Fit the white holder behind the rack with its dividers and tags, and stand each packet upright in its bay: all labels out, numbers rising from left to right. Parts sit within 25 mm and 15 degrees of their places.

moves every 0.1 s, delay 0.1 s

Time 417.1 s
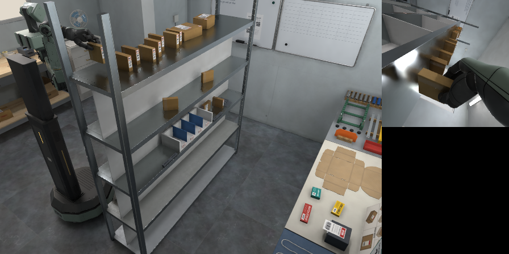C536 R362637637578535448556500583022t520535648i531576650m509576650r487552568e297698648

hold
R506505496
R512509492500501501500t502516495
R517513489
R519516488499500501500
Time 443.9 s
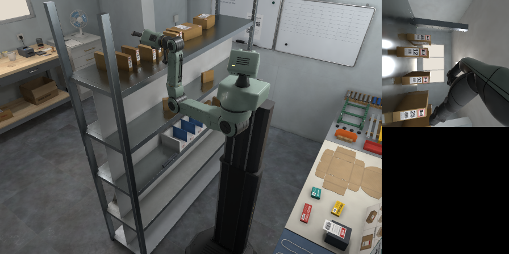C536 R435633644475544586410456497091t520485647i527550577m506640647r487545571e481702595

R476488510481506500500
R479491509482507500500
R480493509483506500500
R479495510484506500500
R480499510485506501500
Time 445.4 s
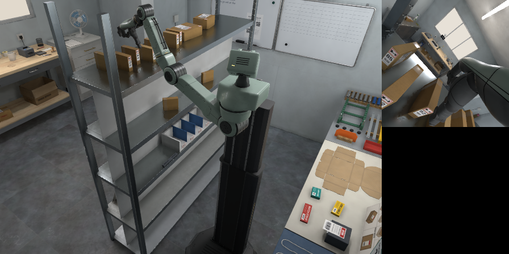C536 R411634654495593536416477548091t520485647i527550577m506640647r487545571e480655588

hold
R501500501
hold
hold
R500500500
hold
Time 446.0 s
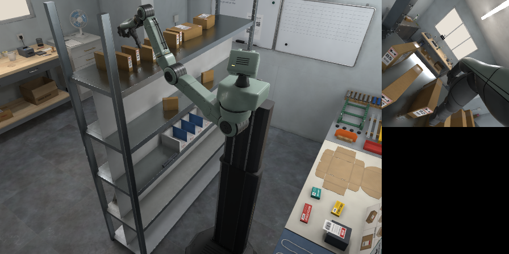C536 R411634654495593536416477548091t520485647i527550577m506640647r487545571e480655588

R500501500
R500507500
R499515500
R497520500499499500500
R497522500499498500500
R499523500
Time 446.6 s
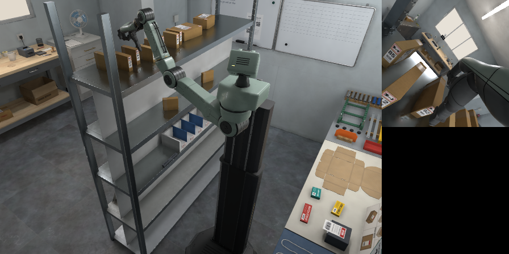C536 R410640654494593535415476548091t520485647i527550577m506640647r487545571e479662590

R500523500
R501520499
R503516498
R502510498
hold
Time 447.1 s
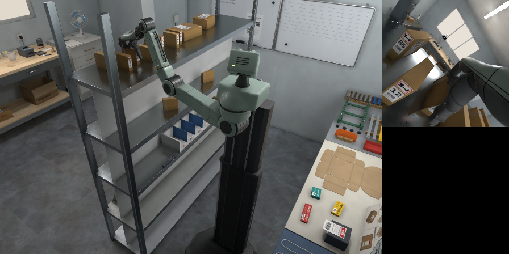C536 R410651654493593535415476547091t520485647i527550577m506640647r487545571e477675592

hold
hold
R501499499t498505501m499493502
Rt496509502
Rt495518504m500493502
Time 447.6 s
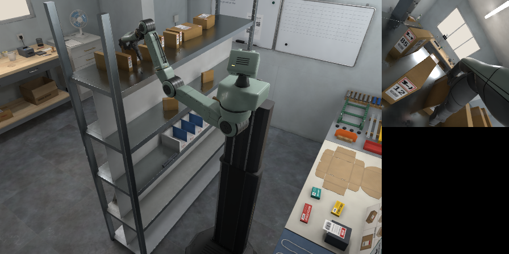C536 R410652654494593535415477547089t520486647i527550577m505639648r487545571e477676592

Rt494514502m500494501
Rt495514502m501493501
Rt493515502
Rt493515501
Rm500493502
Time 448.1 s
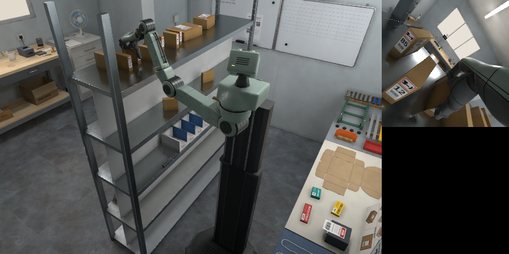C536 R410652654494594535415477547076t511498650i527550577m505635648r487545571e477676592

Rt499512501m500493502
Rt503511502
Rt507510502m499492502
hold
R500498500
